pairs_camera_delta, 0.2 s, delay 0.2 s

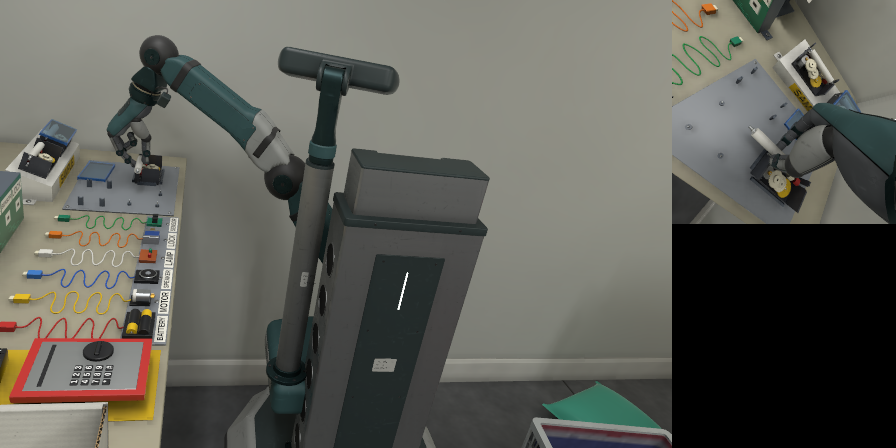R -434 -141 1216, 14 80 59, -96 24 -10, 2, tips 16 35 124, 17 58 125, 6 45 63. Base. Camera 1290, 16 -90 -41

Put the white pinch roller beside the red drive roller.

position x=+0 y=+0 z=+0 grip=-2 thumb thumb_x=+1 thumb_y=+9 thumb_z=-3 index index_x=+1 index_y=-9 index_z=-3 middle middle_x=+0 middle_y=+0 middle_z=+0 | base forward=+45 left=+0 turn_left=-0.1
